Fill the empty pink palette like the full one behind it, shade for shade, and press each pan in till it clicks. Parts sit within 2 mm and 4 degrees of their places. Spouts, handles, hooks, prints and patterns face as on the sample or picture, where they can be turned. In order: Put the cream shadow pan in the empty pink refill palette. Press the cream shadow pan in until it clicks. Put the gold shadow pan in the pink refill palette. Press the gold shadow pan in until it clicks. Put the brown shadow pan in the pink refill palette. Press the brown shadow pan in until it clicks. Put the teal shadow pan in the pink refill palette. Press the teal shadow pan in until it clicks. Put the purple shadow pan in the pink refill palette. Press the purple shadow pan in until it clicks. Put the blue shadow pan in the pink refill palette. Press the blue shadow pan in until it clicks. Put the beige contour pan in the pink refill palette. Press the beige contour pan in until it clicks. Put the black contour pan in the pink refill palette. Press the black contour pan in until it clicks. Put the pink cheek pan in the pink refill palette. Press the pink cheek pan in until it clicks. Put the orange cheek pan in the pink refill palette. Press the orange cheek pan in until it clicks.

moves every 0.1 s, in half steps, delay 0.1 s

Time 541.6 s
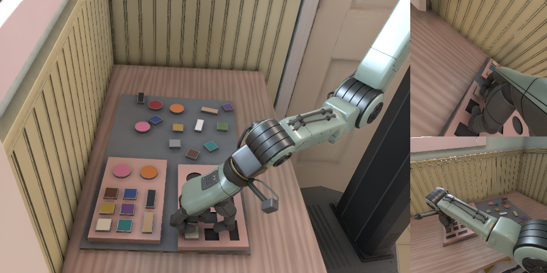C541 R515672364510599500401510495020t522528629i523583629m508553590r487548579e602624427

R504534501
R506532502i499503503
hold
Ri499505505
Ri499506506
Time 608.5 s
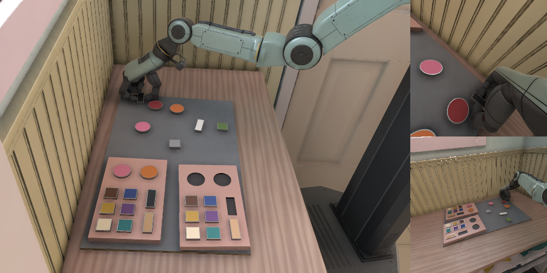C541 R464678486499600500401499484008t522535629i524573631m508552589r486549579e576614474

Rt500500499i500498499
Rt501501498i501497498m500500497r500500497
R500500500m500500496
R500486500501500498500t501504499i501496499m500500496r500500496
R504472495m500500496r500500497
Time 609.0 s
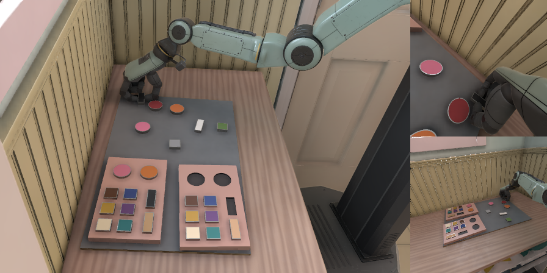C541 R465678486500600500401500484007t523536628i524571630m508552586r486549576e577615473

R515464476499500502500t500503499m500500496r500500497
R530466451m500500496r500501497
R543474433497500503500
R552482421495500502500i500496498m500501497r500501497
R555488418495500502500
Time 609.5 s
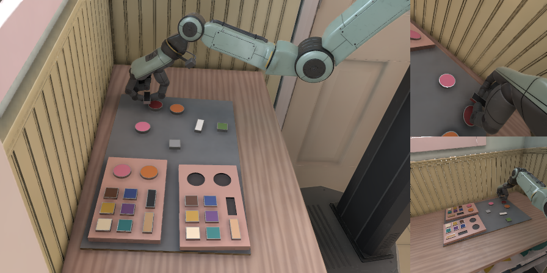C541 R472669474498600499401497484006t523537628i524572631m508552580r486550572e584620469

R553490417495500502500
R556492416495500502500
R554492415495502502500
R554494415495502502500
R554494415495500502500
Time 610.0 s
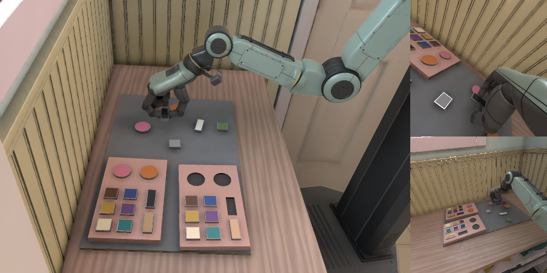C541 R487666450494600495401494486007t523537628i524572631m508553578r486550570e602629460

R556494416495500502500
R555496418495500502500
R553496417495500502500
R553496417495500502500
R553498417495500502500
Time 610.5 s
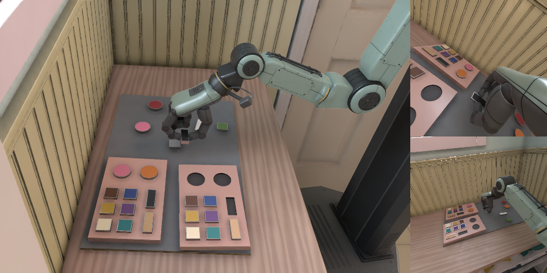C541 R502665427491599491401490487007t523537628i524572631m508553578r486550570e617633455

R553498417495500502500
R553498417495500502500
R555500418494500504500
R553502417
R553502417495498502500
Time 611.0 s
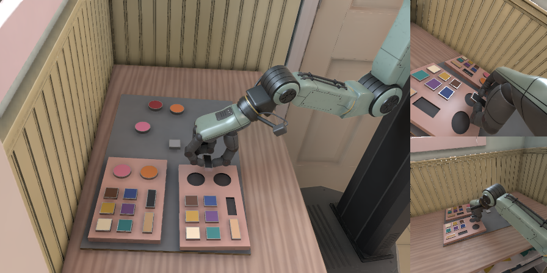C541 R517665403487598487402486488007t523537628i524572631m508553578r486550570e628635454

R552506421495500502500
R550508427497500503500
R538512441497500503500
R525516460
R511512481
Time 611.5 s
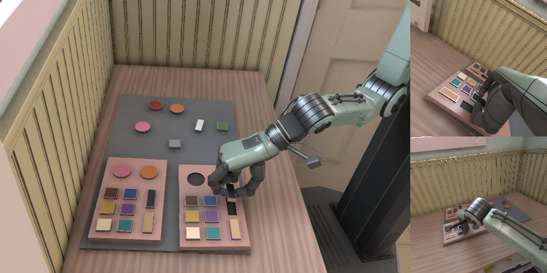C541 R530667384484598485402482489007t523537628i524572631m508553578r486550570e632635455

R502508494498498499500
hold
hold
hold
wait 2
R500508500498502499500
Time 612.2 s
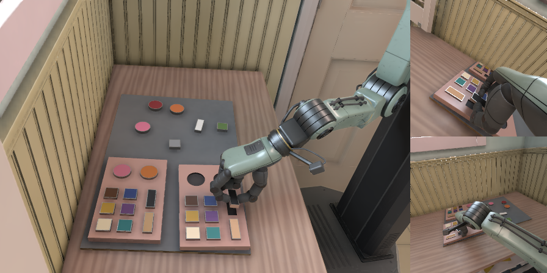C541 R531668382484597484402482488007t523537628i524572631m508553578r486550570e632635455

R499518502498504499500
R499518502
R500514500t499502499i501495497m500500499r500501499
R500512500
R502508501
